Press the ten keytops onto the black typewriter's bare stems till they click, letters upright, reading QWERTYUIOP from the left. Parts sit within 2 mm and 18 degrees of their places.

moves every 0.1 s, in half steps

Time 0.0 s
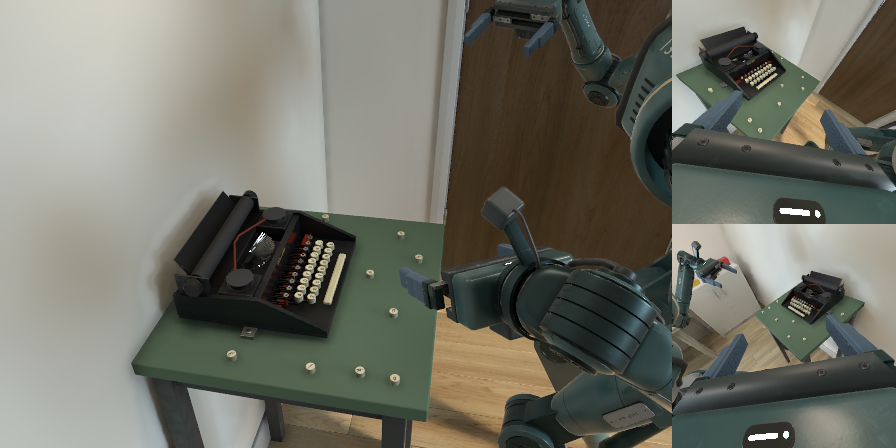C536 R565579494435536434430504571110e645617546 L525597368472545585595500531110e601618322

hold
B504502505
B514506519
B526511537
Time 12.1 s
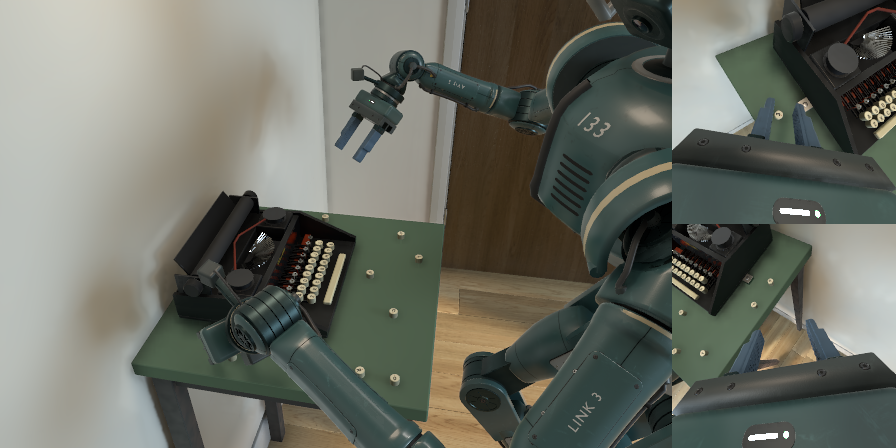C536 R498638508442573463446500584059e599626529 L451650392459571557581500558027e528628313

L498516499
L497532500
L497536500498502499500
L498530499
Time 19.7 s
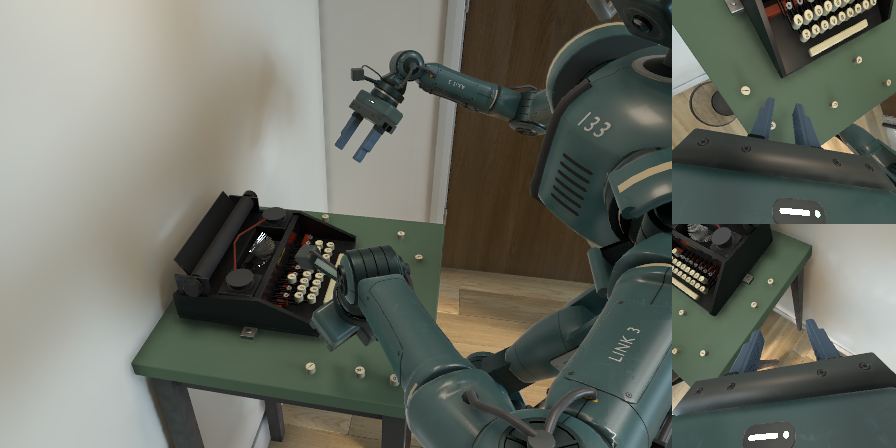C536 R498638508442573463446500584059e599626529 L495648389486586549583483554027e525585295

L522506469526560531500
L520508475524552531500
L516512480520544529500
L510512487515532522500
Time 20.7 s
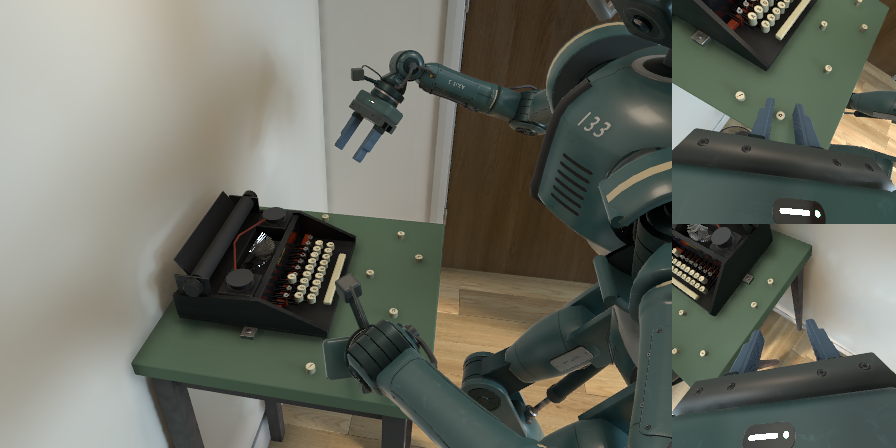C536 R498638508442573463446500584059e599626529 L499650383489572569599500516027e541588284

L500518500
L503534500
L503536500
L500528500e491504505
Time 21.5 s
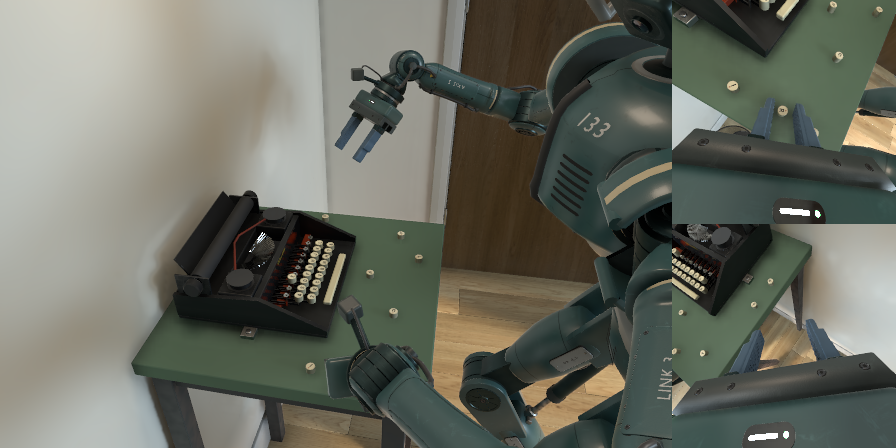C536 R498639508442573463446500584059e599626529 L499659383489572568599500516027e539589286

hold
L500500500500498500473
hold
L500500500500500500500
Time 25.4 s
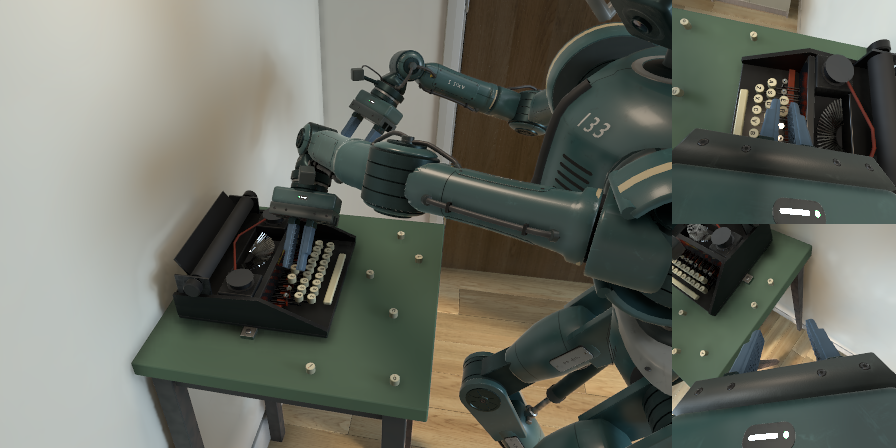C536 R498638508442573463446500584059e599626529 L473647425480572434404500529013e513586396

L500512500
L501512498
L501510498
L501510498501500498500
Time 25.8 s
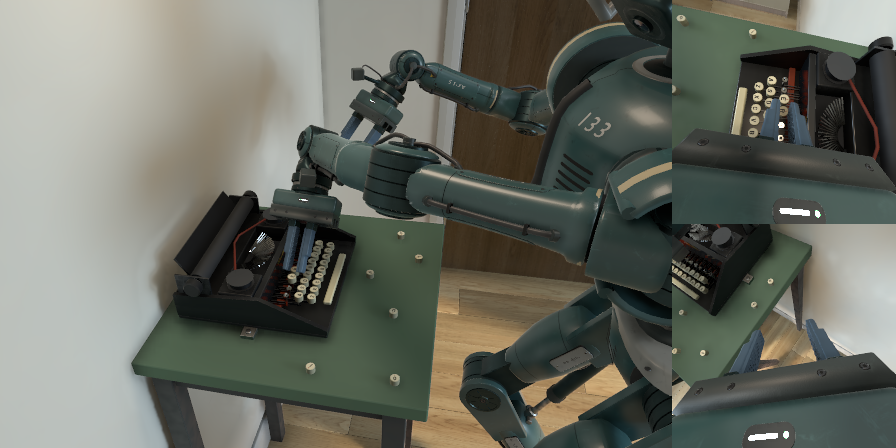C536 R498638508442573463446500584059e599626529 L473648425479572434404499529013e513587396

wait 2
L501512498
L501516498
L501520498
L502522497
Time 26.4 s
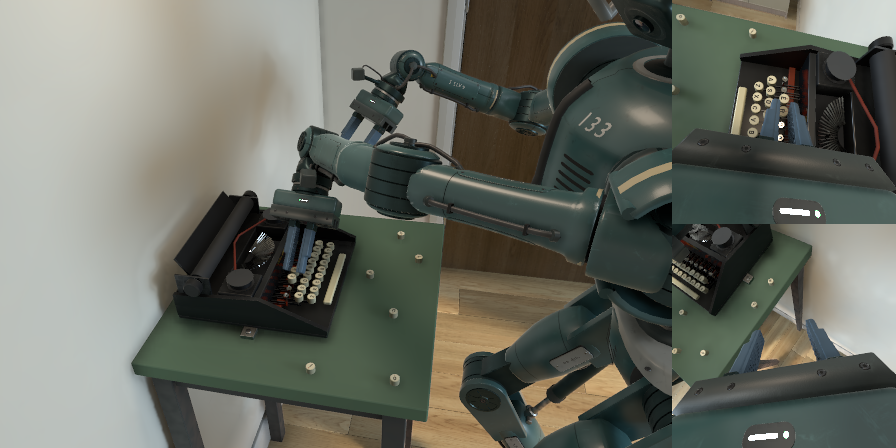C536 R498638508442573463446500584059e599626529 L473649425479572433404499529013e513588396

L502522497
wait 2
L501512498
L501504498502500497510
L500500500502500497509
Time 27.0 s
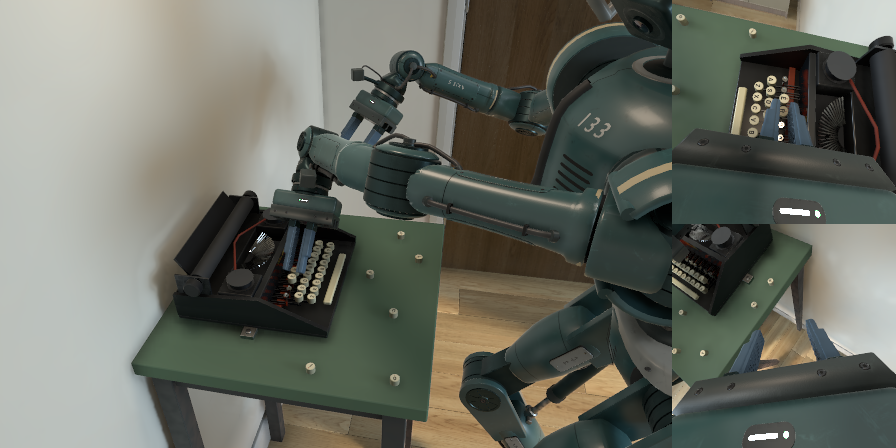C536 R498639508442573463446500584059e599626529 L473649425479572433404499529013e513587396

hold
hold
hold
hold
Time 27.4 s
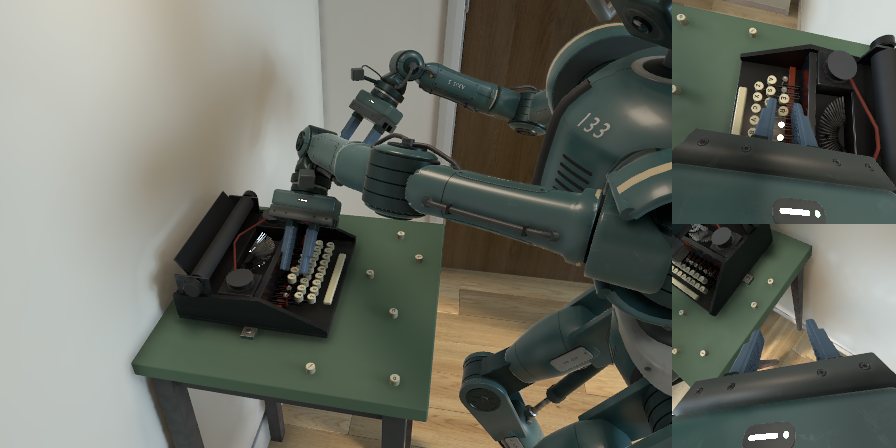C536 R498638508442573463446500584059e599626529 L473649425480572434404500529022e513587396

L500474500
L501452498501504498505
L515464494505518494500
L530490488510534487500
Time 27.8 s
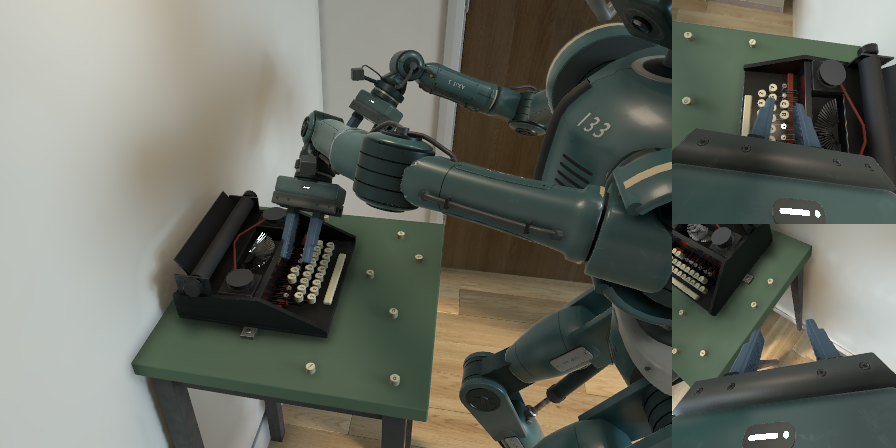C536 R498638508442573463446500584059e599626529 L475642425476575438408502538027e510581392

L537500486513542487500e471448434
L545504482514550486500e476446430
L556510481512560484500
L563514479511570486500
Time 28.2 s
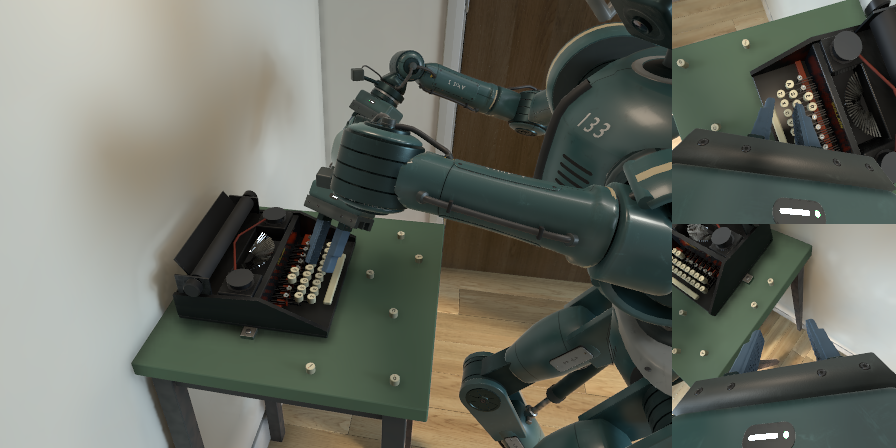C536 R498639508442573463446500584059e599626529 L484643421465582456427505568027e504571376

L567516477512574489500
L570516476509578495500e488492424
L570516479507578501500
L570516479506578505500
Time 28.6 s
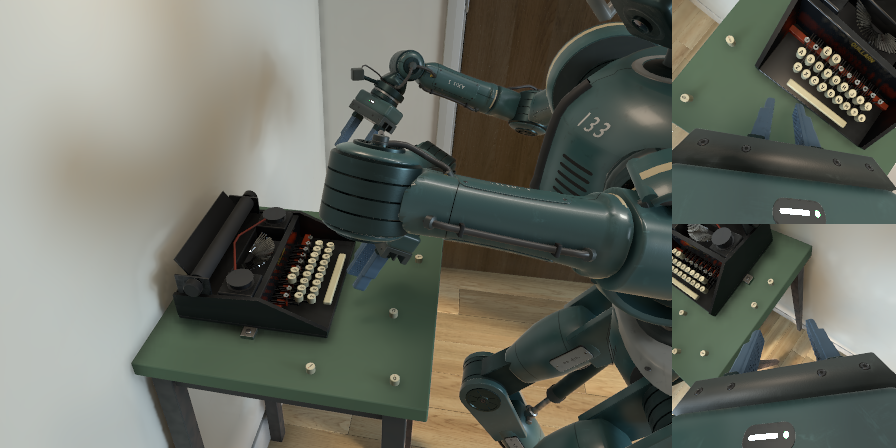C536 R498638508442573463446500584059e599626529 L501646416449586491483500599027e501568360

L570518479503576510500
L562520483501568511500
L544520489501552511500
L526516493501532508500e500502497
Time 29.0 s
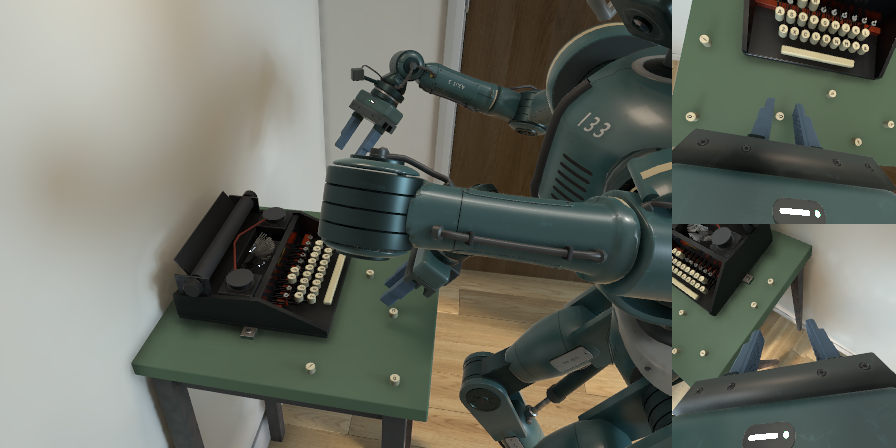C536 R498638508442573463446500584059e599626529 L512650412444581518529499596027e501568353

hold
hold
L499500502500500500500
hold
hold
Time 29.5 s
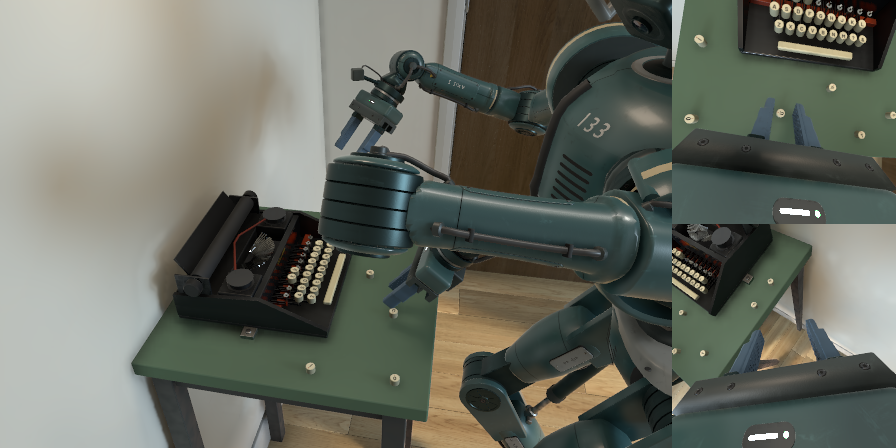C536 R498638508442573463446500584059e599626529 L513651412444580519532499595027e501568353

L498516499
L498532499500498500500
L500536500
L502528501
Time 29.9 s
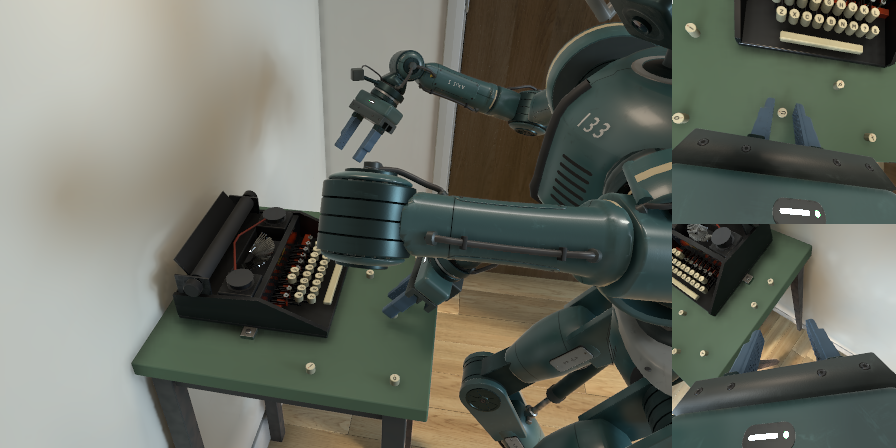C536 R498638508442573463446500584059e599626529 L513657412444581519531499595027e500573355

L500520500
L500514500
hold
L500502500
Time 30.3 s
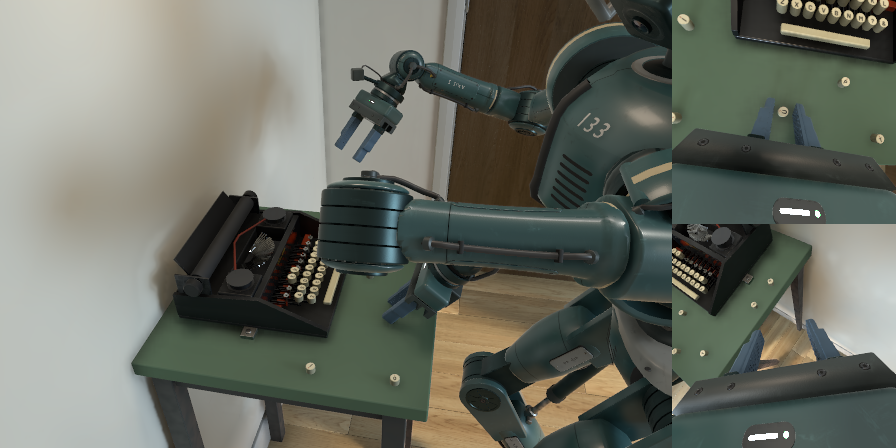C536 R498638508442573463446500584059e599626529 L513659412444580519531499595027e500575356

L500500500500500500473
hold
hold
hold
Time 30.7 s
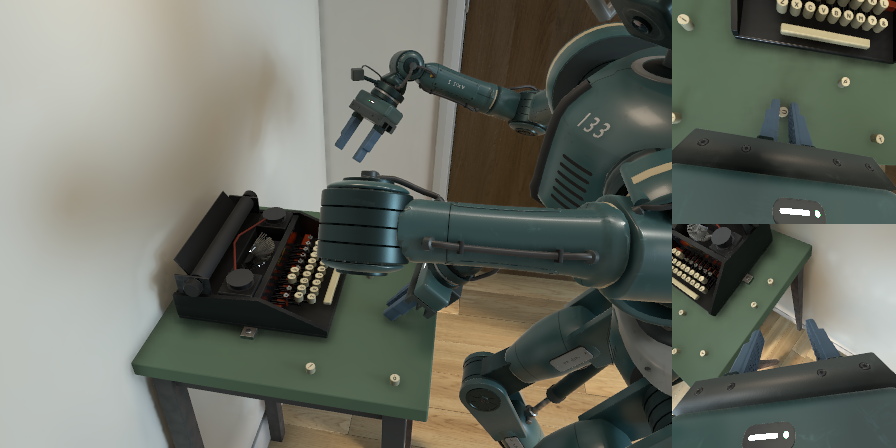C536 R498638508442573463446500584059e599626529 L513659412444580519531499595013e500575356

hold
hold
L488478508495516496500e504456482
L475456519492536491500
L458454533490554487500
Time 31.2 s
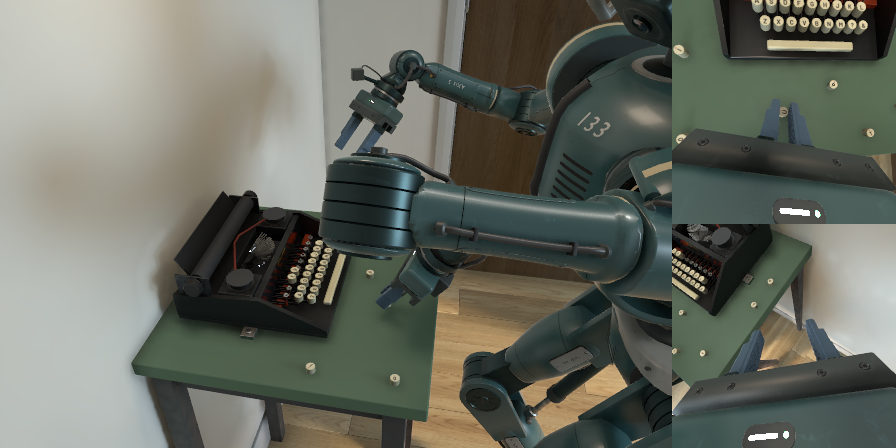C536 R498638508442573463446500584059e599626529 L509653415451584525547501588013e501567352

L444464545490566487500e524424450
L437470550493570489500e525432471
L441476548496568492500e524440496
L452480541501558496500e520450516
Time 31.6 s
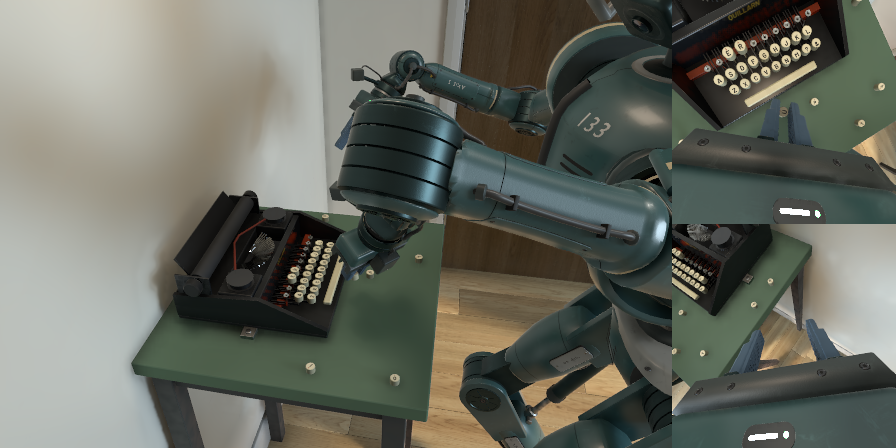C536 R498639508442573463446500584059e599626529 L496647425474588540584500555013e506552345

L464484533504544498500e519454531
L470488525504536498500e510476523
L470490525503532500500e492516494
L470492528504534498500e474564462
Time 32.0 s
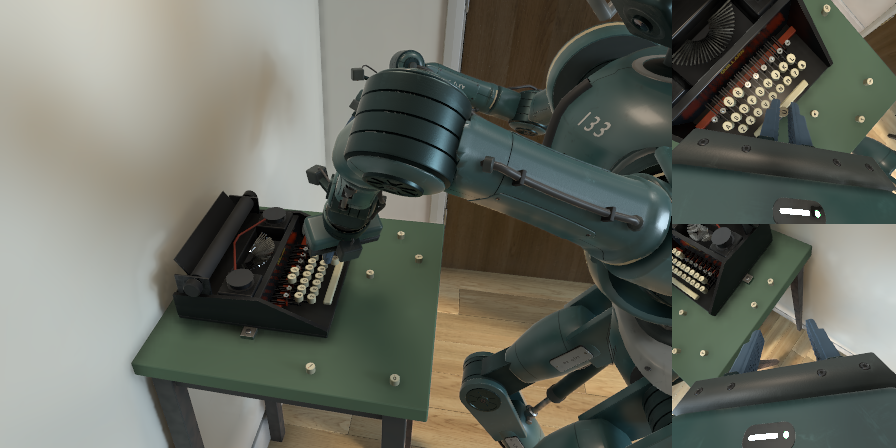C536 R498638508442573463446500584059e599626529 L489644432486586548595498531013e508548348

L467492532507542498500e465606444
L460490534510548500500e469628450
L457492532512550502500e477628474
L459500529513546503500e487606497
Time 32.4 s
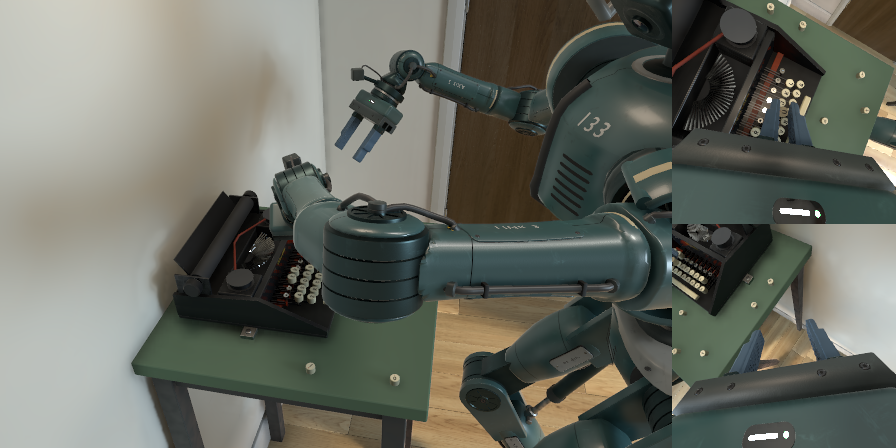C536 R498638508442573463446500584059e599626529 L480643438505583556600497497013e501573340

L466506527513540503500
L481508518509526505500
L494508508505514504500
hold
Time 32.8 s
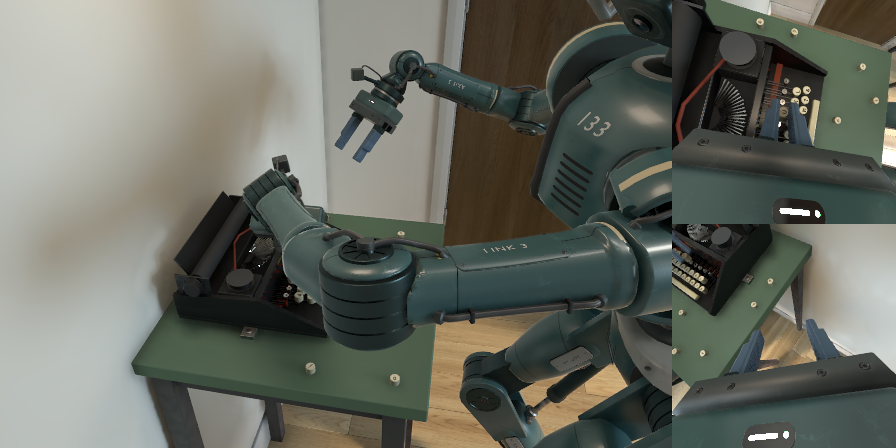C536 R498638508442573463446500584059e599626529 L477645441513580559598499480013e500584343

hold
L500500500
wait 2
L500508500
L500516500
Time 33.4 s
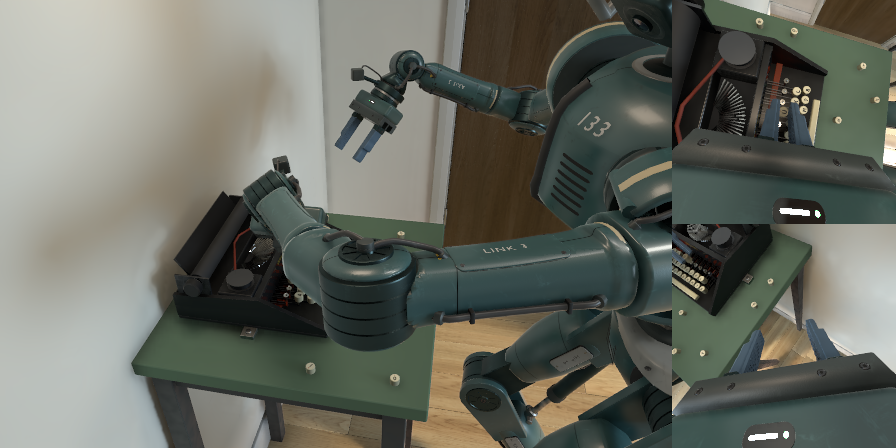C536 R498638508442573463446500584059e599626529 L477645441513580559598499480013e500585343

L499516502
L499512502
L500512500
L501512498
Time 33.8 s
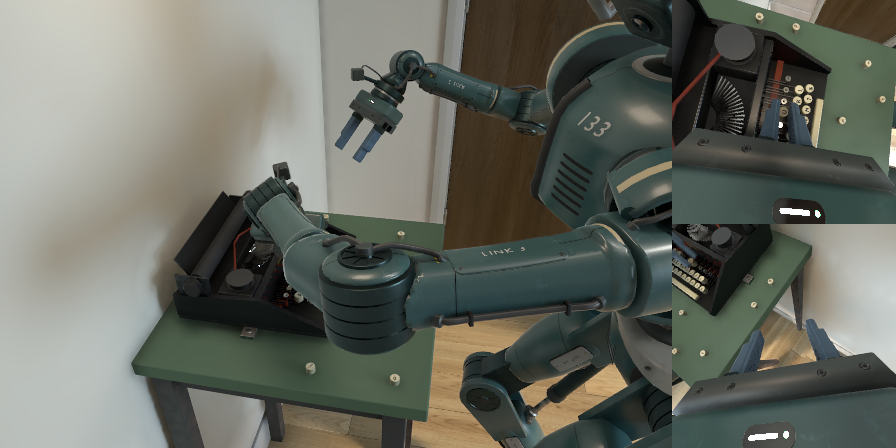C536 R498638508442573463446500584059e599626529 L476648442513580559598499480013e500587343

hold
L501512498
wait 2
L501514498
L502520497
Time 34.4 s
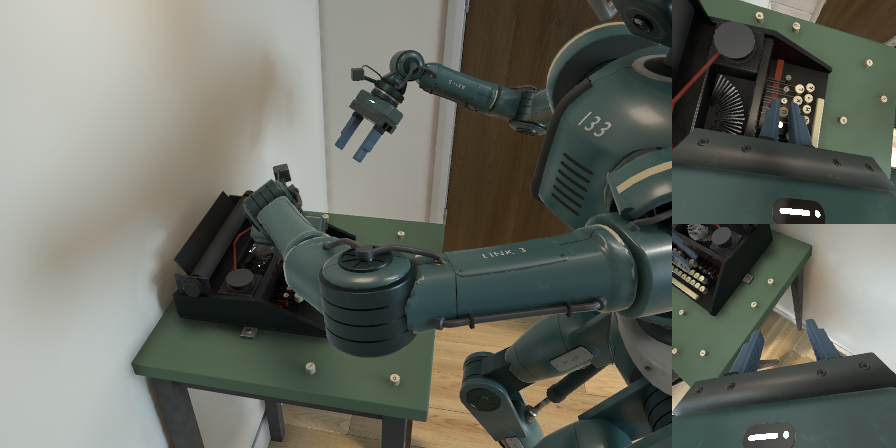C536 R498638508442573463446500584059e599626529 L476648441512579560598500480013e500587343

L502528497
L504534495
hold
hold
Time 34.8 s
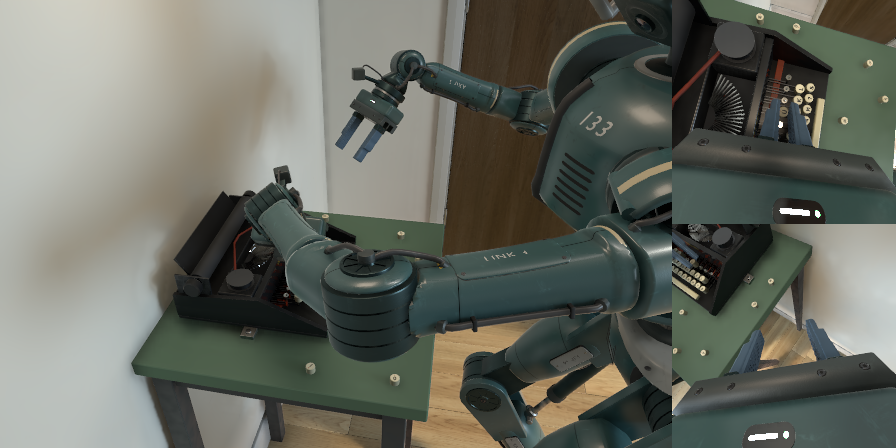C536 R499638508442573463446500584059e599626529 L476649441512578561598501480013e501588342

L503516500
L502502501494500498510
L502500501496500499509
hold
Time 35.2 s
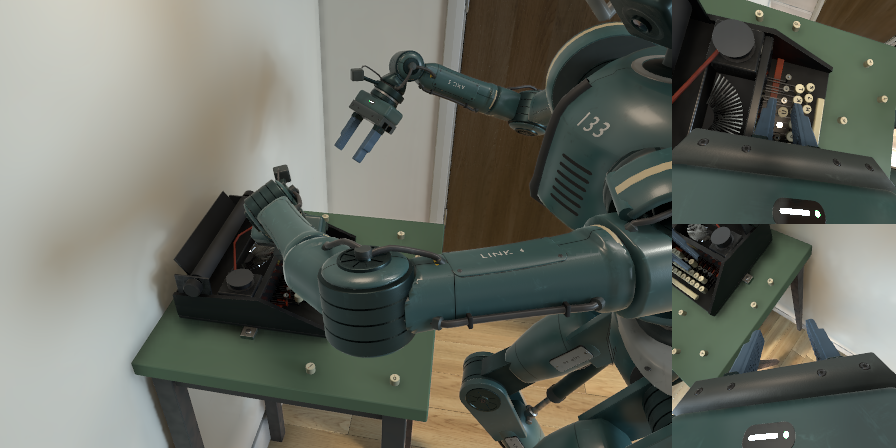C536 R498639508442573463446500584059e599626529 L477649441512580559598499480022e500587343

L500496500
hold
hold
hold
L500474500
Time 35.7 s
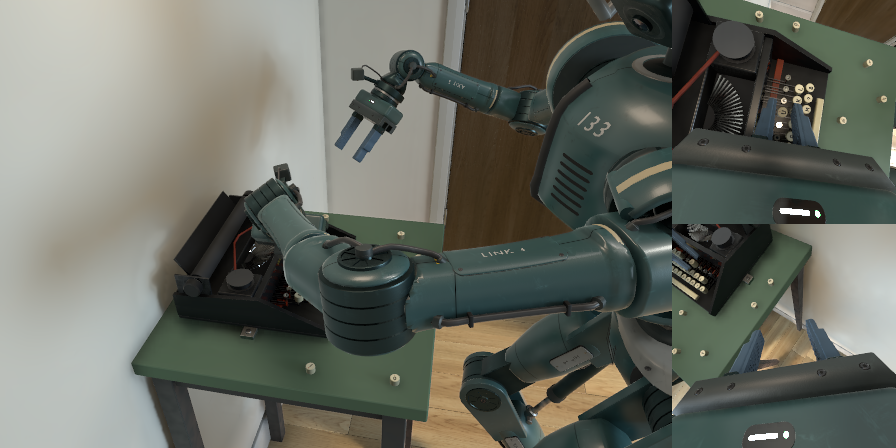C536 R498638508442573463446500584059e599626529 L477648441512580559598499480022e500587343

L502452494499504502505
L521462463493524509500
L542488431486544517500
L551504413485552519500
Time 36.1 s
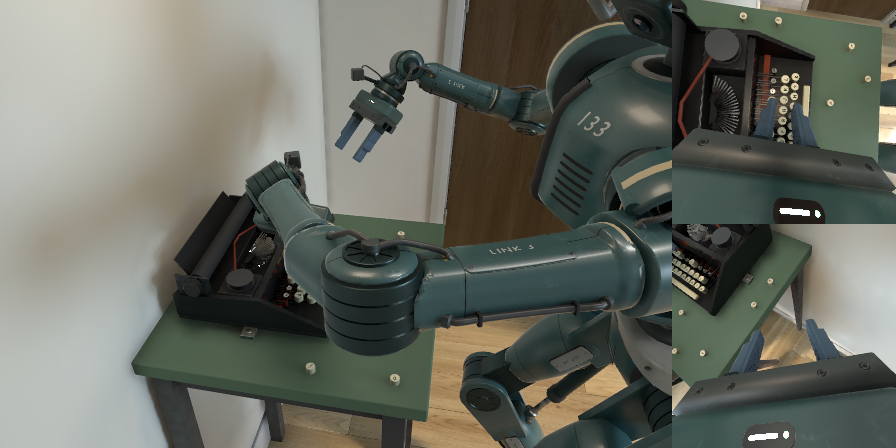C536 R498638508442573463446500584059e599626529 L481641434516584552593505464022e501582338

L553510407485554519500
L553514407485556516500
L555514408486558512500e517486452
L555514408487560510500
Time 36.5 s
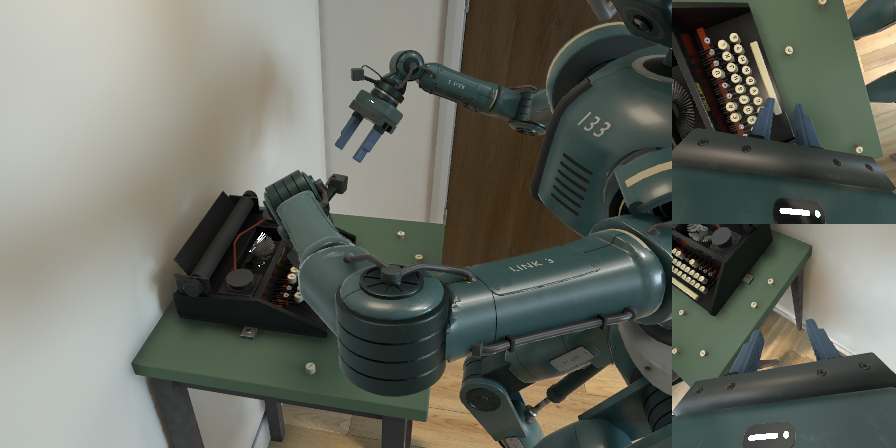C536 R498638508442573463446500584059e599626529 L493644414523591535570510429027e505579326

L553514407488560508500
L553514407488560506500
L553516407489560501500
L554518410490560500500
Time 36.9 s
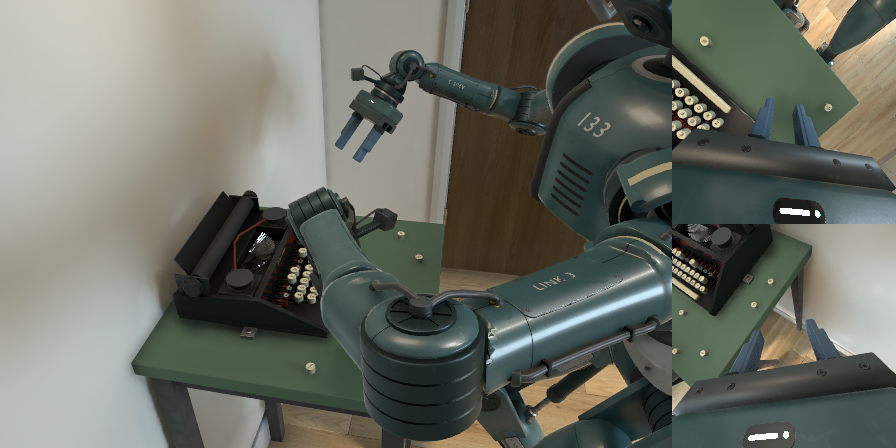C536 R498638508442573463446500584059e599626529 L504647394530594516531506405027e509579316

L552518411491558498500
L540520430492546497500e516500477
L527520453494534495500
L514512476497518498500
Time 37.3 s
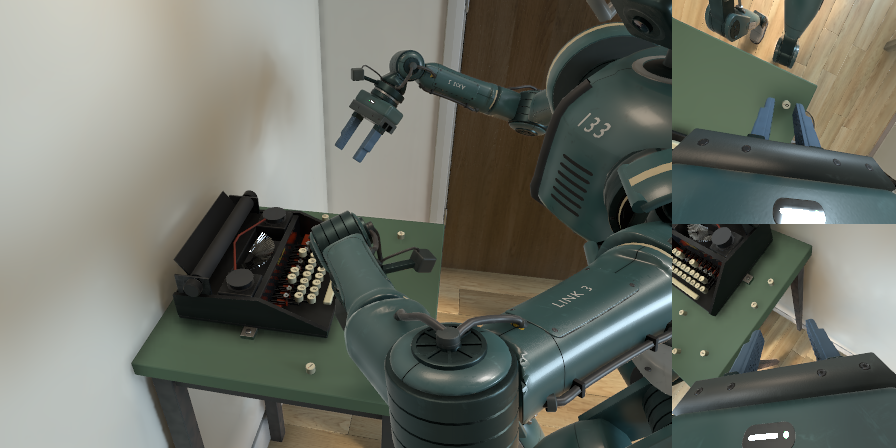C536 R498638508442573463446500584059e599626529 L513651379534594500497501400027e513579310

L503506492498506499500
L500502500
hold
hold
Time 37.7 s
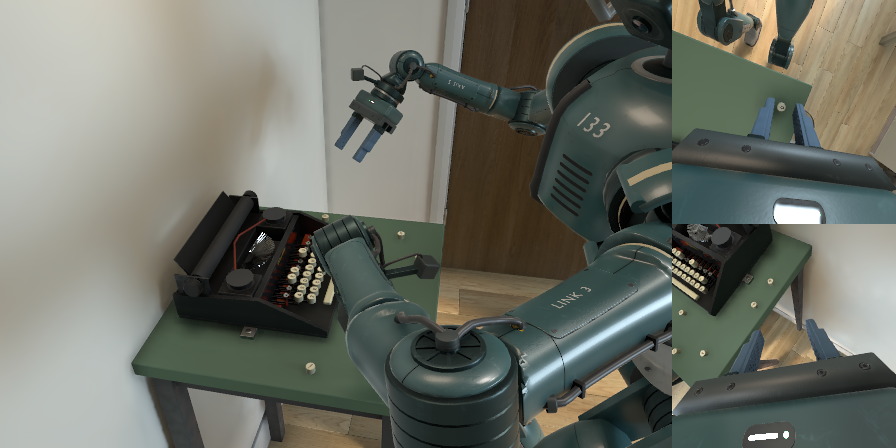C536 R498638508442573463446500584059e599626529 L513651378534594498494500400027e513579309

L500516500
L499532502500502500500
L499534502
L499528502
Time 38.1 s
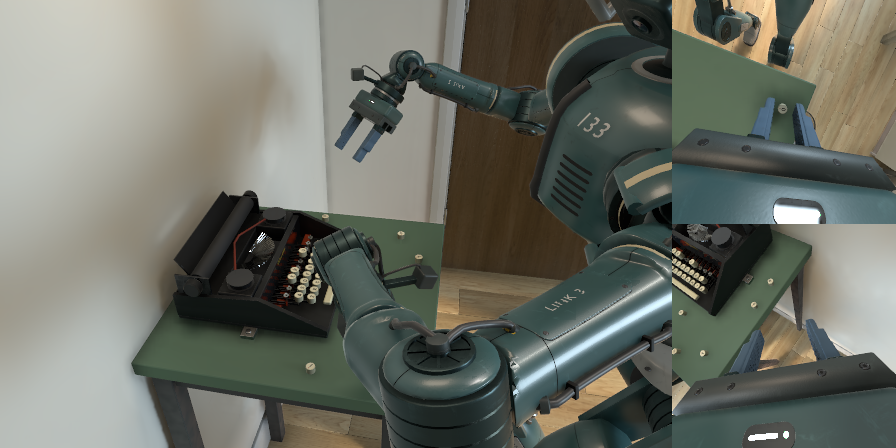C536 R498638508442573463446500584059e599626529 L513656378534594498493500400027e512582311

L499520502
L502514501
hold
L500502500
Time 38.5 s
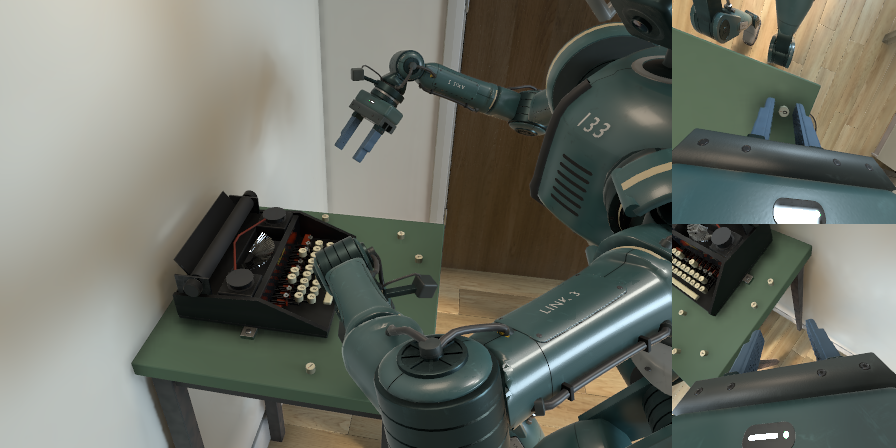C536 R498638508442573463446500584059e599626529 L513660378534594498493500400027e512583311

hold
L498500499500500500473
L500500500
hold
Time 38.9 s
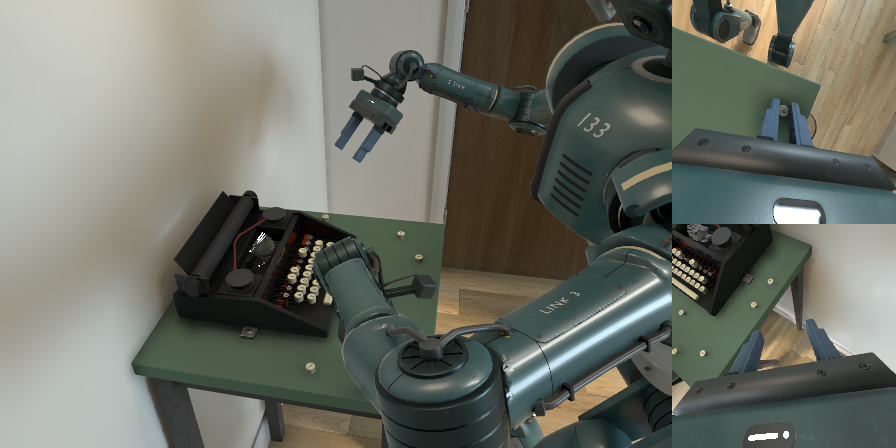C536 R498638508442573463446500584059e599626529 L513660378534594498493500400013e512583311

hold
hold
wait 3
L486476512500484503500
L470452525498464506500
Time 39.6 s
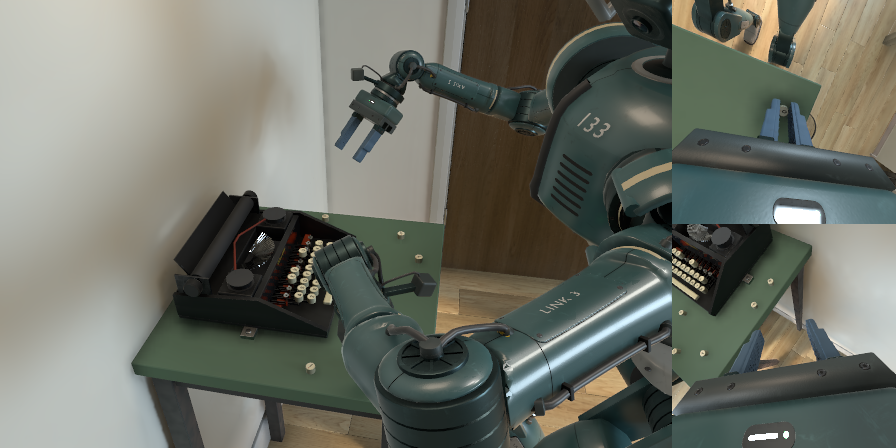C536 R498638508442573463446500584059e599626529 L512658379534594499498500400013e512583311

L451450543497446508500
L433460559497434510500e484474526
L424470567498428509500e479476539
L422474569501426506500
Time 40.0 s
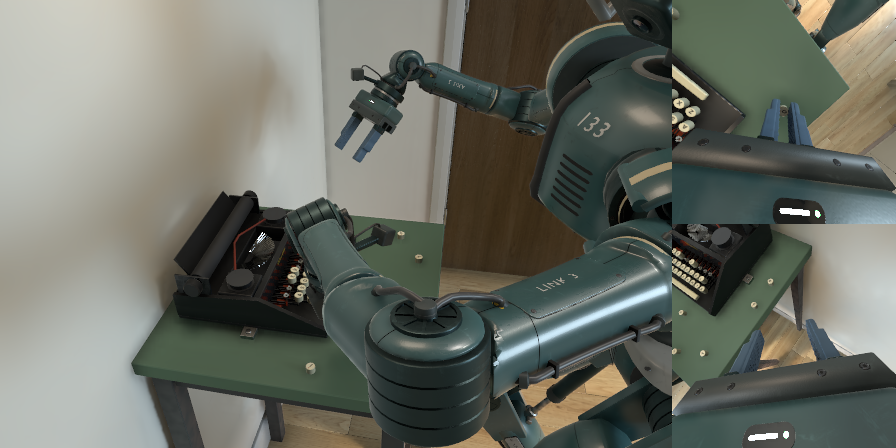C536 R498638508442573463446500584059e599626529 L501649389526596509537499407013e509577317

L422478569503426502500
L421480567504428501500
L421484567506428499500
L424488567508430499500
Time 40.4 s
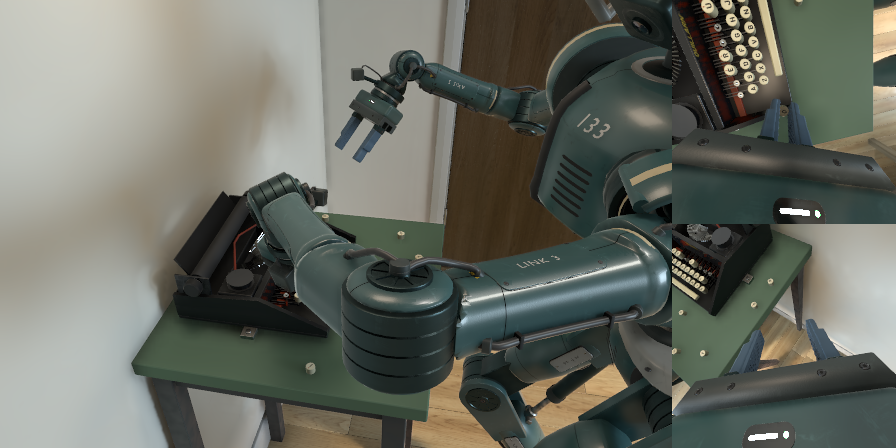C536 R498638508442573463446500584059e599626529 L482644406515596525584500446013e505577326

L436496554508440496500
L453506540508456496500e490504528
L474512523504472498500e496500515
L491512508503486500500
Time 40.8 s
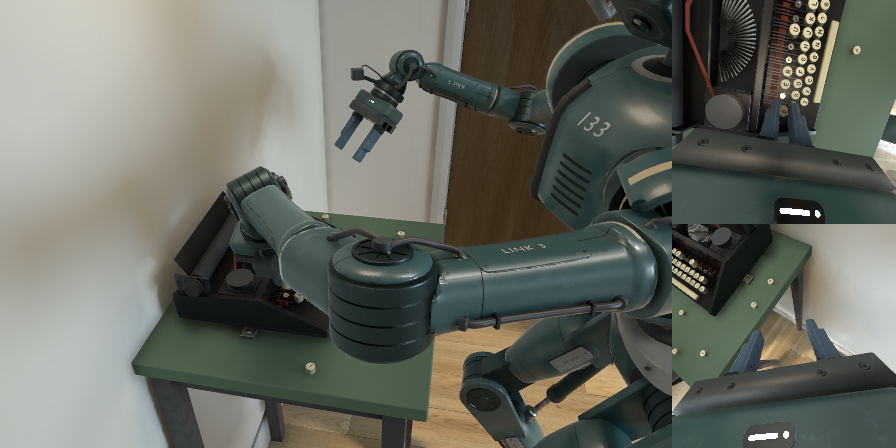C536 R498638508442573463446500584059e599626529 L471645415508594533598500478013e502577333

hold
hold
L500500500500500500500
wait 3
L501508498
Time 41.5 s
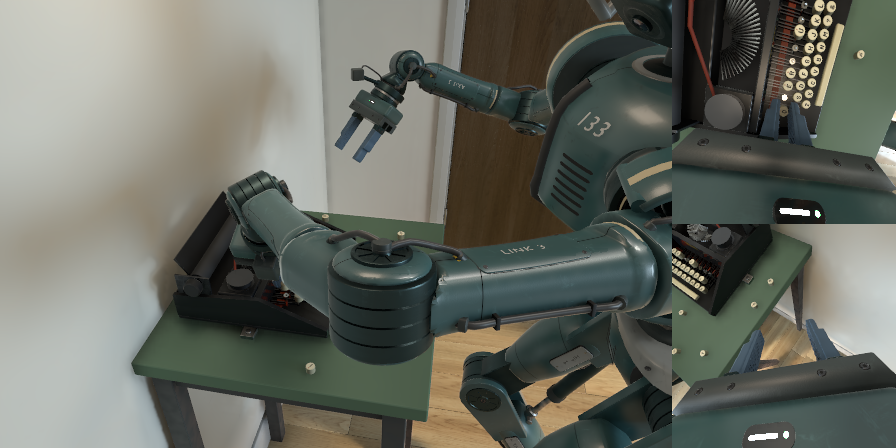C536 R498638508442573463446500584059e599626529 L471646415507594534598500480013e503578333

L500516497
L500516497
L498512499
L500512500
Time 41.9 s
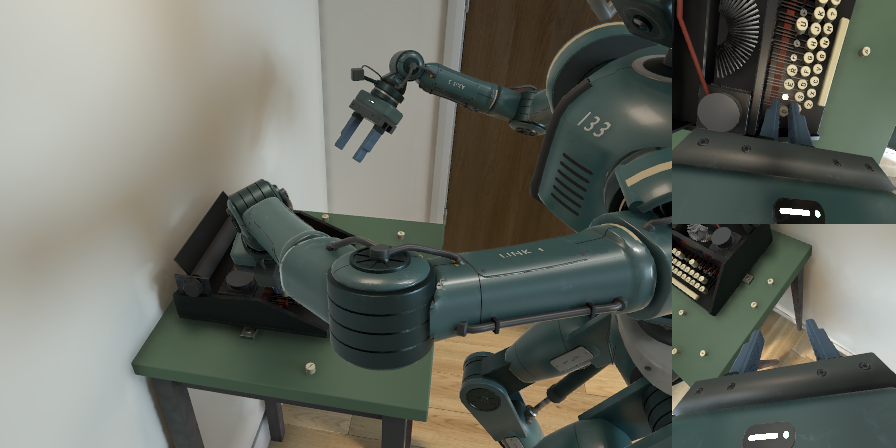C536 R498638508442573463446500584059e599626529 L471649415507594534598500480013e502579333

L500512500
L500508500
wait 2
L501516498
L502522497
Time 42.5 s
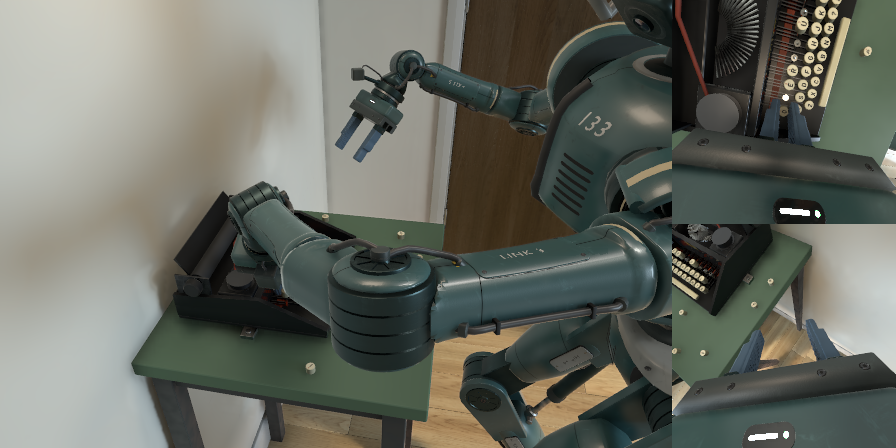C536 R498638508442573463446500584059e599626529 L471649415507593535598501480013e502580333

L504530495
L504536495
L504536495
hold
hold
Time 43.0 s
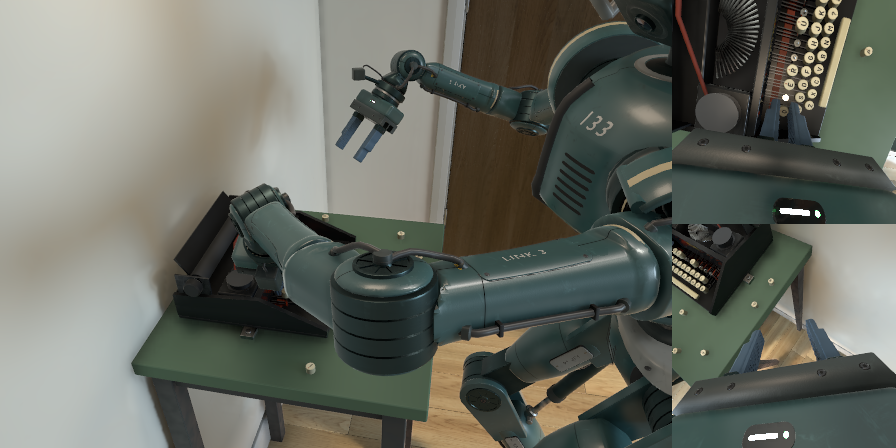C536 R499638508442573463446500584059e599626529 L471649415506593536598501480013e503580332

L502518497
L500504500495500496510
L500500500497500498509
hold
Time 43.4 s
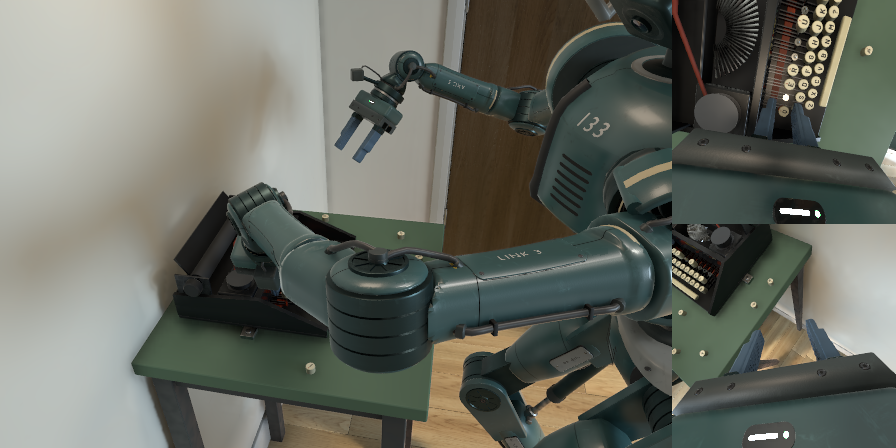C536 R498639508442573463446500584059e599626529 L471650415507594534598500480022e502580333

hold
hold
hold
L500474500
L501450496499496502505
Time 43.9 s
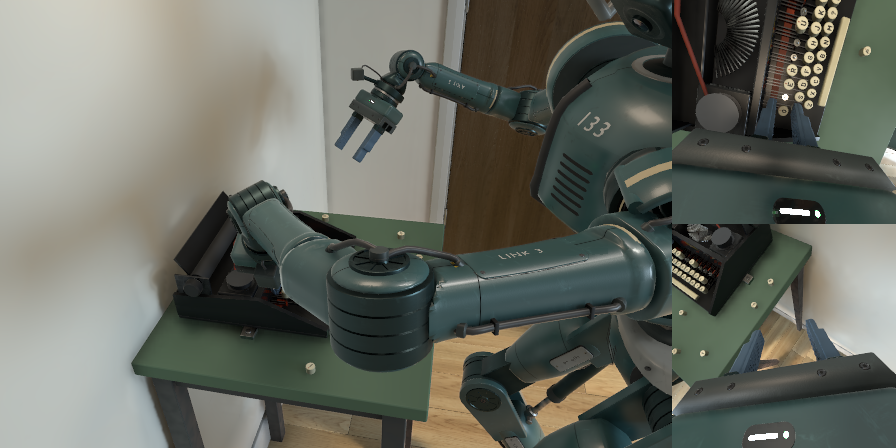C536 R498638508442573463446500584059e599626529 L471647415507594534598500480022e502579333

L508458473502472507500
L517482447508448512500
L521496432516438512500e547476402
L522502431520438513500
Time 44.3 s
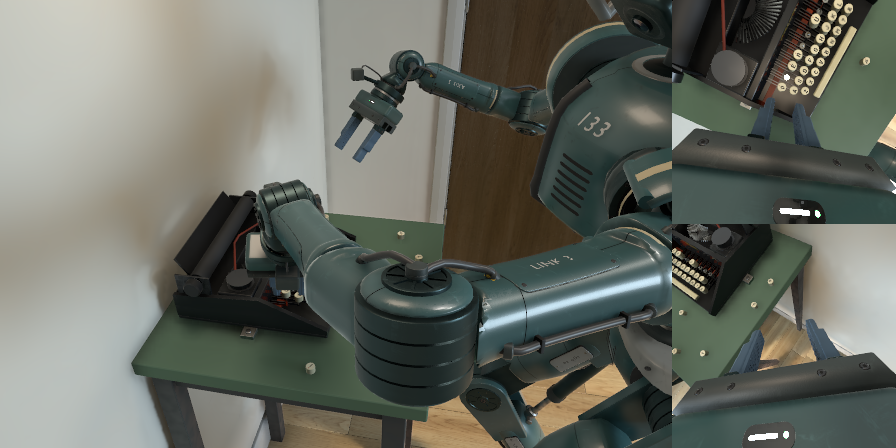C536 R498638508442573463446500584059e599626529 L474642405489591539599507512027e509573317

L524506432523438510500
L524510432527440508500
L522520433531442509500
L519530441531444509500
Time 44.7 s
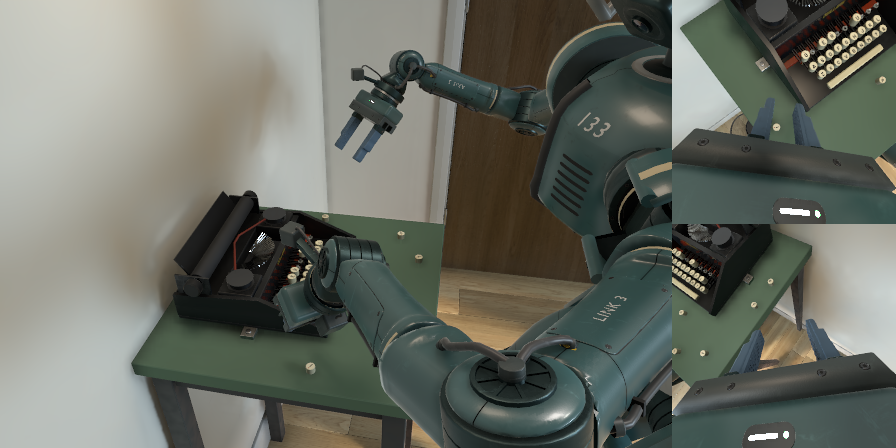C536 R498638508442573463446500584059e599626529 L479644390463581545583507555027e523577298

L511534463528454507500
L502532484522468505500
L499520494513484503500
hold
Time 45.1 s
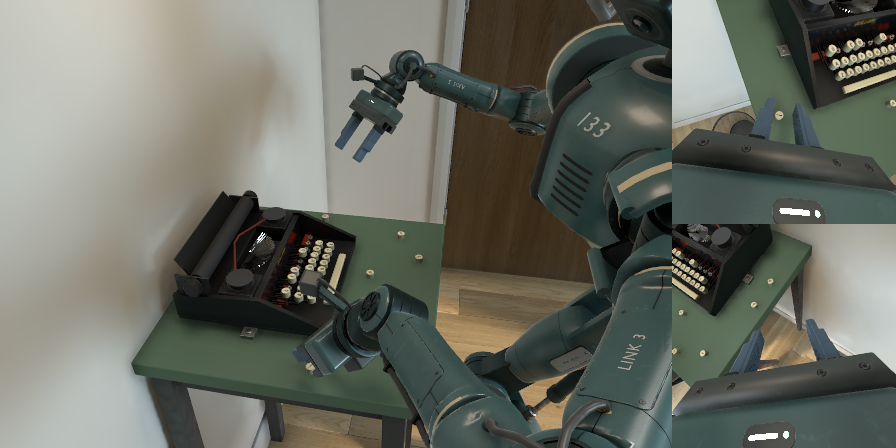C536 R498638508442573463446500584059e599626529 L481650385449572547567499575027e529586292

hold
hold
L497500500
hold
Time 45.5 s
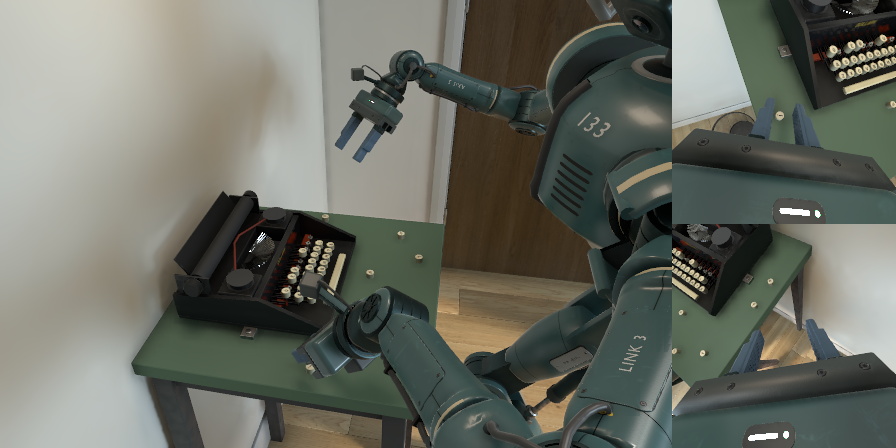C536 R498638508442573463446500584059e599626529 L480650385449572547566499575027e529586292

hold
hold
L500516500500498500500
L500532500
L498536499500498500500
